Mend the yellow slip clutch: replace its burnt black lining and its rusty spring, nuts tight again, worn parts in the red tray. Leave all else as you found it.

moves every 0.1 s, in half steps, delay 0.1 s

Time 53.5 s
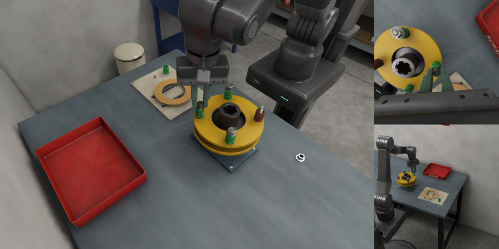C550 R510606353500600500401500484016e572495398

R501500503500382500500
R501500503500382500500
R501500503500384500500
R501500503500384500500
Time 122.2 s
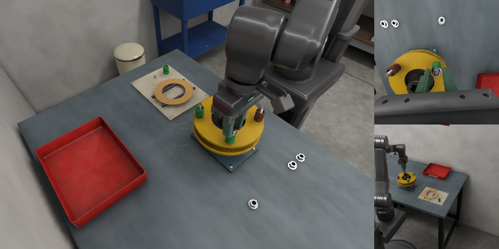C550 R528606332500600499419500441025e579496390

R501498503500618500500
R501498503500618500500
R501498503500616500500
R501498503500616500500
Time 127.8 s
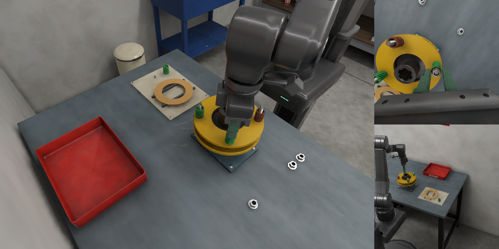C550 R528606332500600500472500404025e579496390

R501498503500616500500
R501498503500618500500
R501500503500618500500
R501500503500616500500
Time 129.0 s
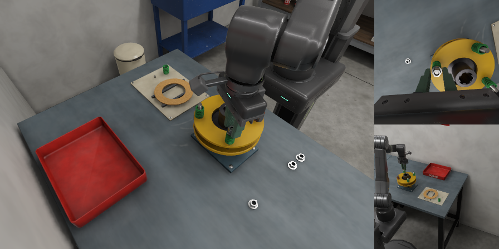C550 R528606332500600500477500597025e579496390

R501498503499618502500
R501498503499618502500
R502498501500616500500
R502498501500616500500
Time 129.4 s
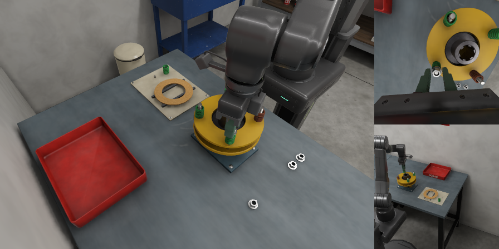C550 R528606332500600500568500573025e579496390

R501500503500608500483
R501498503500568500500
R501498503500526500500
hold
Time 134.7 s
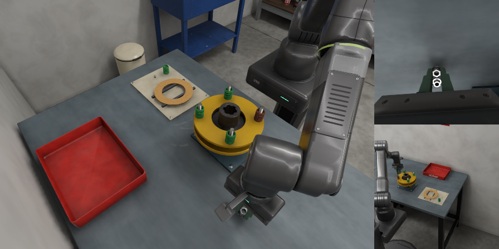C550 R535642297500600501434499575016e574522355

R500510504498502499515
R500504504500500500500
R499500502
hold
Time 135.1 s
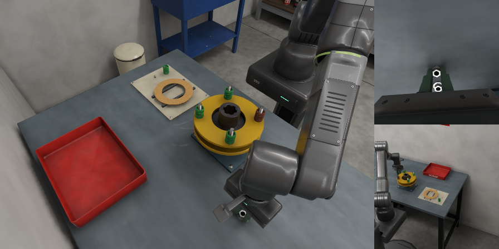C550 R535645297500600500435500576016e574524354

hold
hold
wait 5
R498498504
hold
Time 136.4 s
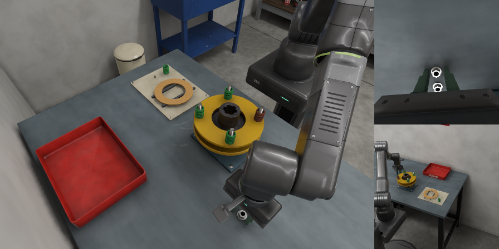C550 R535643297500600500435500576031e574523355

R500408513
R499388526
R497380545
R496386565
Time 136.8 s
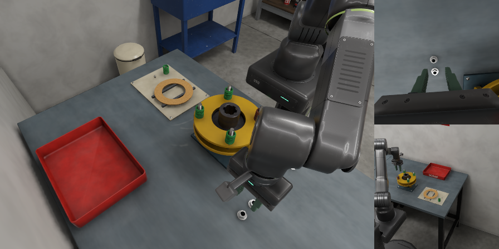C550 R535621302499600500435500576038e577510367

R495400586
R493416603
R494434616
R492450625
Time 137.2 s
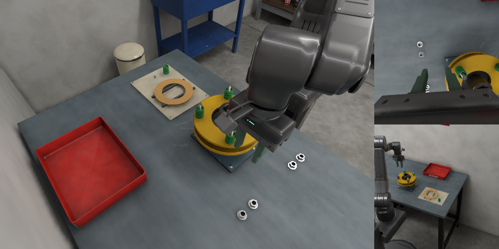C550 R534604320499600500435500576038e580500382

R492468629
R492484633
R492498633
R492508629
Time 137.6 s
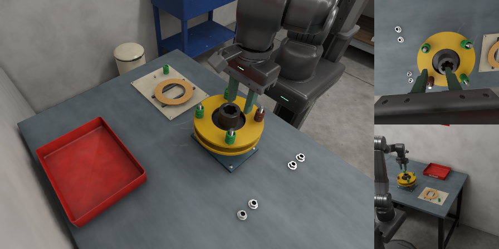C550 R532598347500600500435500576038e585490402

R493522614
R495534590
R498548552
R500556520
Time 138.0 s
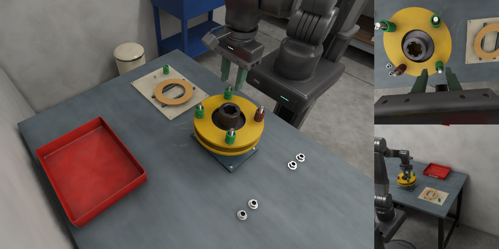C550 R531605370500600500435500576038e587487414

R498554504
R500542500500500500479
R502524501
hold
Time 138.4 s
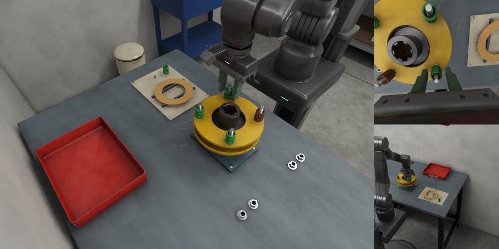C550 R531614370500600500435500576034e583489408

hold
hold
hold
R500498500500500500493
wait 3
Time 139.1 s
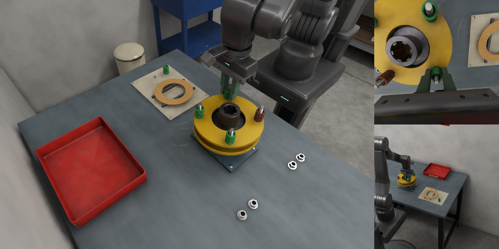C550 R531614370500600500435500576023e583489408

hold
hold
R502500501
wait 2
R500500500
hold
R502496501
R502476501
R502454501
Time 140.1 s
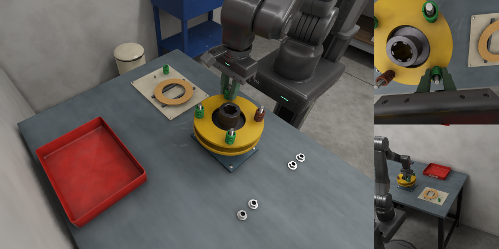C550 R531613370500600500435500576023e584489409

R501436503
R503432499
R516442481
R534460461
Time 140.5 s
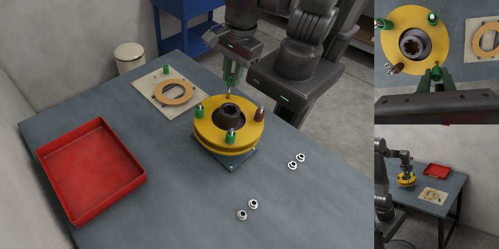C550 R532601370500600500435500576023e589487415

R553478434
R569494415
R576510405
R576524405
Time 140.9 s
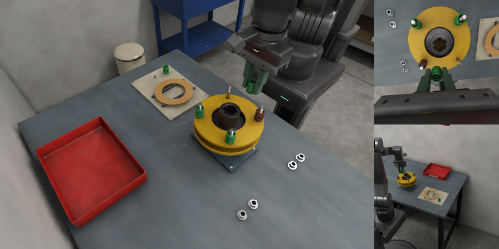C550 R546597352499600501435499576023e593487412

R573542411
R568558417
R560574424
R553588434
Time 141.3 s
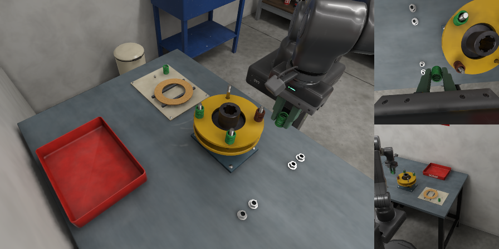C550 R560609333500600501435499576023e593491396

R542604449
R530612465
R516608481
R508598493
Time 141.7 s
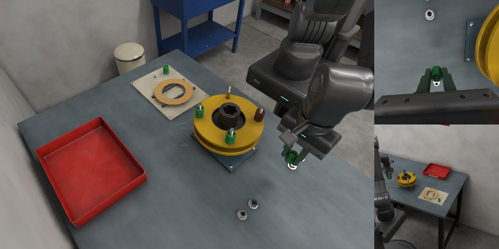C550 R567629325500600501435499576023e593498380

R503570499
R501542503
R498522504
R499512502500500500514
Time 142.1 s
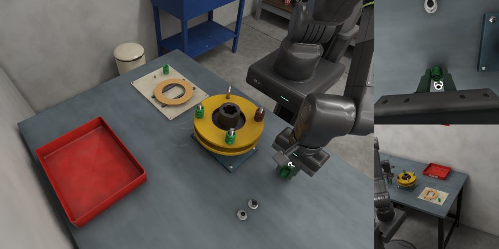C550 R568643324500600500435500576023e592506368

hold
hold
hold
hold
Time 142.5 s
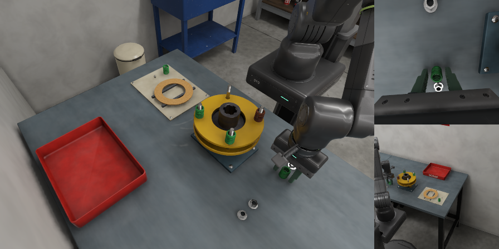C550 R567644324500600501435500576037e591507367

hold
hold
hold
R500498504
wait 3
R498474504
R498444504
R489412508
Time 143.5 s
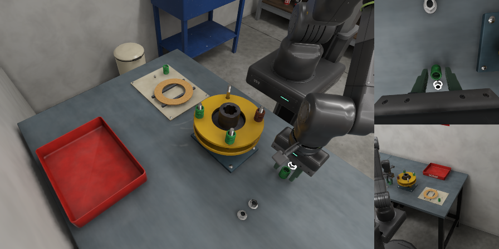C550 R567638324500600501435500576037e592504371

R475392515
R448392526
R425406538
R407420547
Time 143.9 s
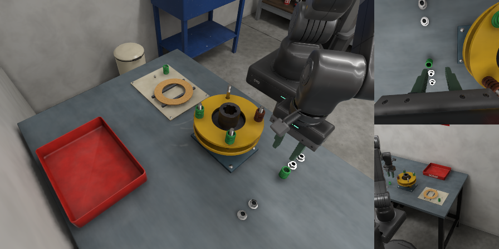C550 R557616329500600500435500576037e590495388

R400432552
R395444554
R390454554
R388466555
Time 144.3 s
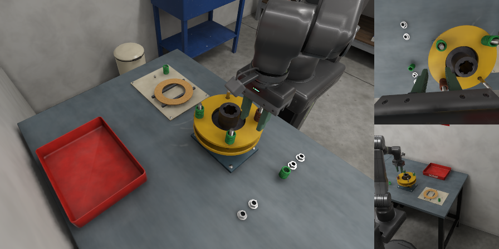C550 R538605339500600500435500576037e586492396

R387476557
R396494551
R413514543
R448540526
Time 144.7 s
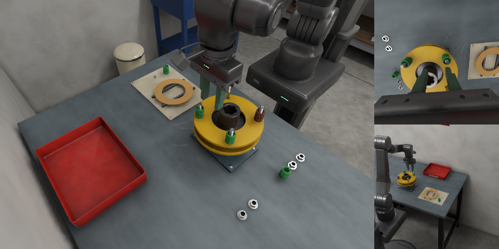C550 R515601350501600500435500576037e577493400

R481560511
R499558502
R502544501499500502480
R502522501
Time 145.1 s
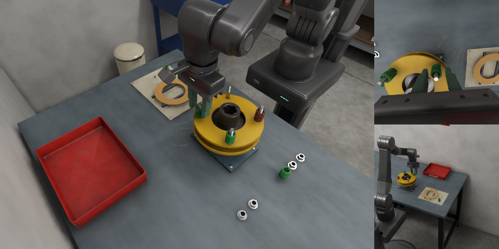C550 R510613353500600501435500576037e570496395

R503506504
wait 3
R502500501500500500493
hold
hold
R502476501
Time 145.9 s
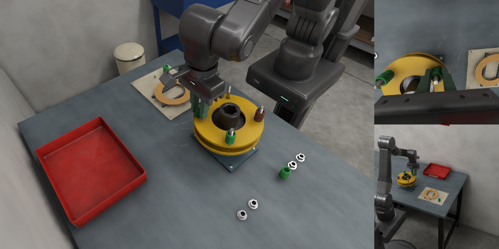C550 R510614353500600500435500576023e569497394

R502452501
R501434503
R504432500
R519444487
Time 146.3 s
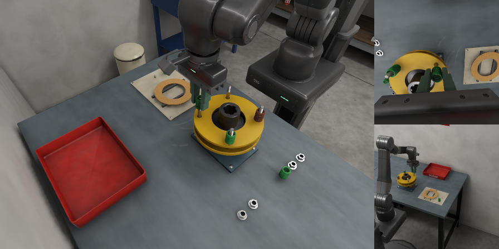C550 R510604353500600500435500576023e572495398

R542464471
R571482452
R592498437
R600512432
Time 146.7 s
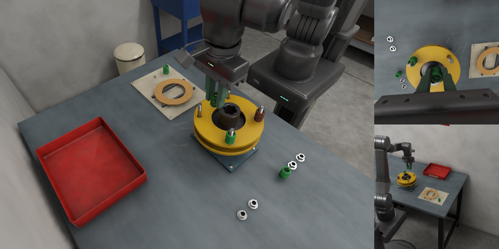C550 R524598343499600500435499576023e581492399

R600526432
R597540435
R592552437
R585568443
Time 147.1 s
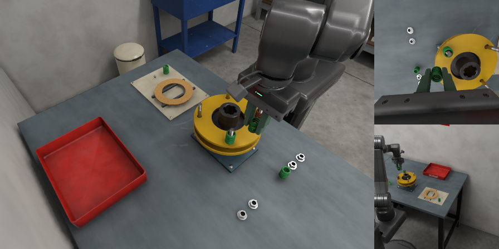C550 R544606328499600501435499576023e587494391

R575582449
R558598461
R544606472
R525604485
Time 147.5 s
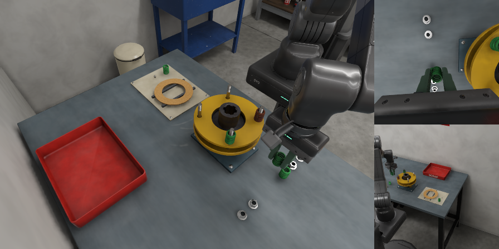C550 R558626318500600501435499576023e589502375

R512594494
R504568500
R501542503
R498520504
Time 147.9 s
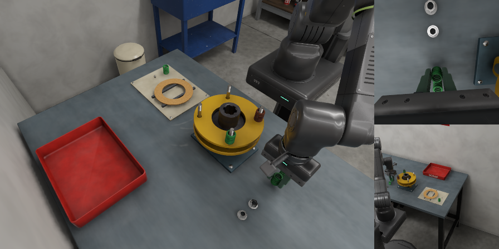C550 R559642317500600500435500576023e587509365

R498510504500500500514
hold
R501500503
hold
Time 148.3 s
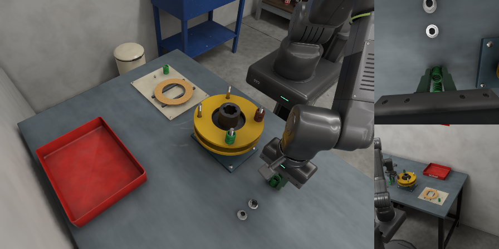C550 R559644317500600500435500576023e587510364

hold
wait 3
R501476503
R498450504
R493422506
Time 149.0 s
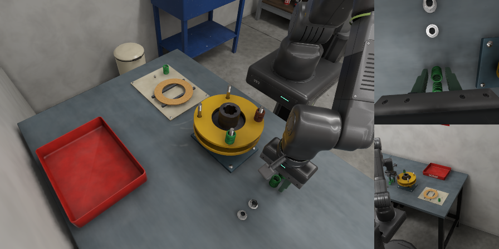C550 R559641317500600501435499576037e588507367

R484402510
R468394516
R451396523
R436404532
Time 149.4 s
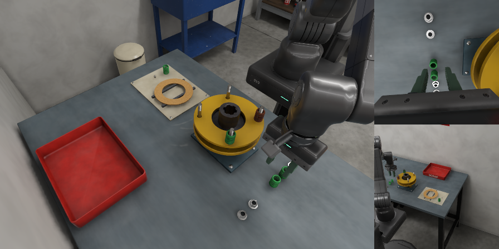C550 R554620320500600500435500576037e588498381

R428412535
R419426539
R415442540
R427474534
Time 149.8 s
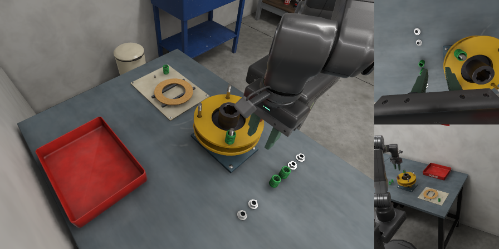C550 R538602327500600500435500576037e583494391

R445508527
R468544516
R488564507
R499560502
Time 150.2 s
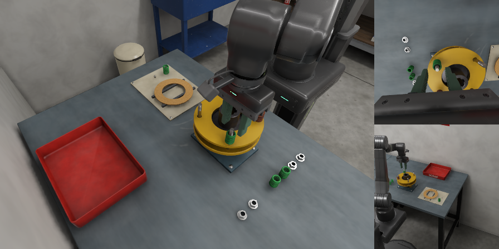C550 R528605332500600500435500576037e579496390

R504542502499500502480
R504520502
R501504503
hold
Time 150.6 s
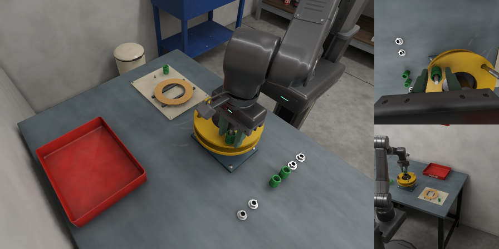C550 R528615332499600500435499576037e577498386

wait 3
R501498503500500500493
hold
hold
R501476503
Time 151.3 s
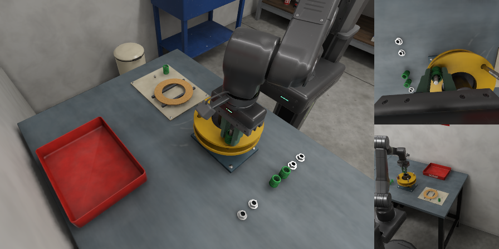C550 R528614332499600500435499576023e577498386

R502452501
R504428502
R505422498
R518448486
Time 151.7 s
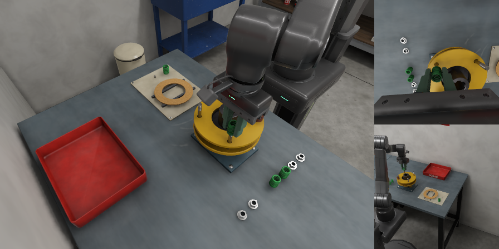C550 R528601332499600500435499576023e580495392

R532486473
R547532460
R556564451
R559586450
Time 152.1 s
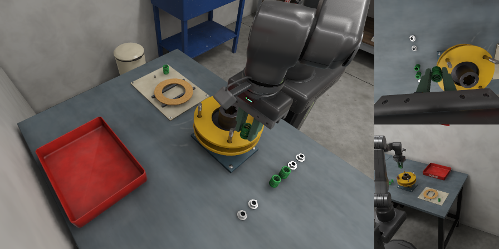C550 R537606323499600501435499576023e583497386

R555594453
R551598458
R544600463
R534596474
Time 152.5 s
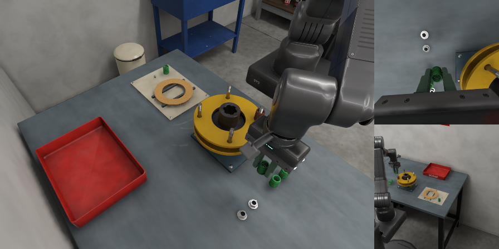C550 R547625314499600501435499576023e583503375

R524586482
R512562493
R504538502
R500520504
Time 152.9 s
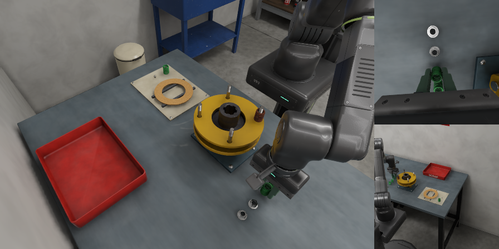C550 R551642311499600501435499576023e583513362

R499510502498500499514
hold
hold
hold
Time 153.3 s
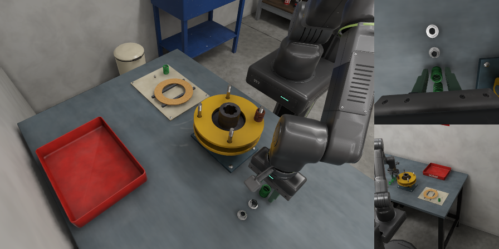C550 R551644311500600500435500576037e582514361

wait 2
R501476503
R500450504
R500422513
R499404526
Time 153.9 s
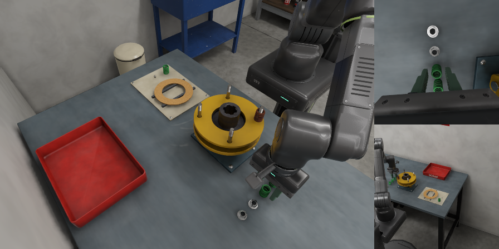C550 R551637311500600500435500576037e584508367

R496398547
R494402568
R494408583
R495416590
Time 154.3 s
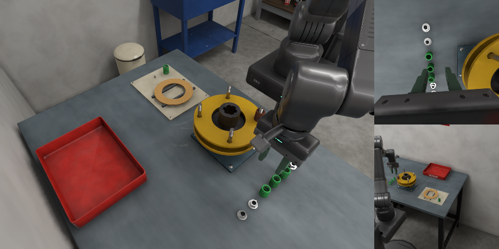C550 R550616322500600499435500576037e588496386

R493426599
R492440600
R494470588
R496502569
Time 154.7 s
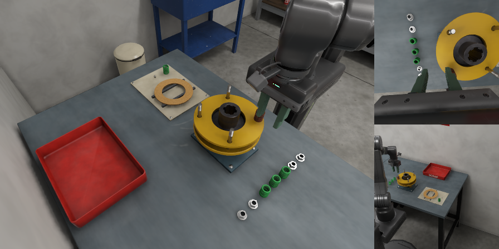C550 R549602340500600499435501576037e591489403

R496538540
R499564515
R499562502
R500542500502500501480
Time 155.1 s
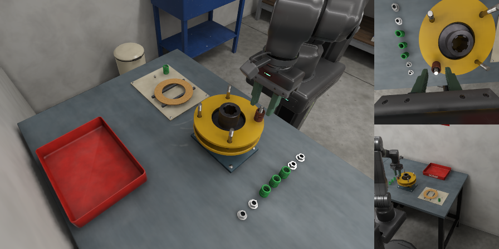C550 R549610350500600500435500576037e590489403

R501520503
hold
hold
hold
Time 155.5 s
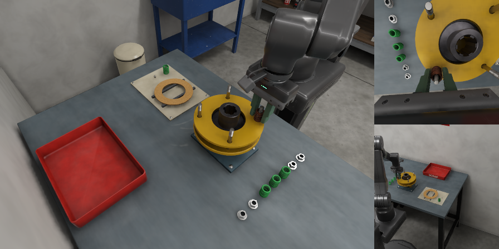C550 R549614350500600500435499576023e589490401

hold
R500500500500500500493
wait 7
R499478502
R499454502
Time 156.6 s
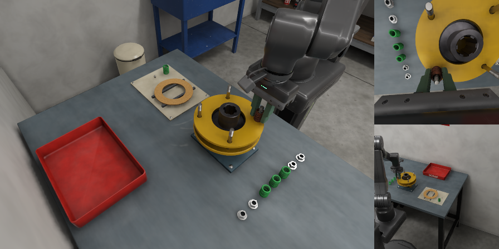C550 R549615349500600500435499576023e589490401

R501436503
R500434500
R484452497
R464478492
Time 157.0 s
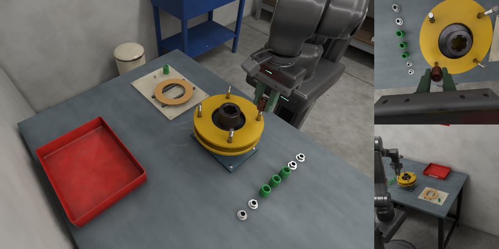C550 R548601349499600500435499576023e592487409

R433502482
R408514474
R392524471
R388528469
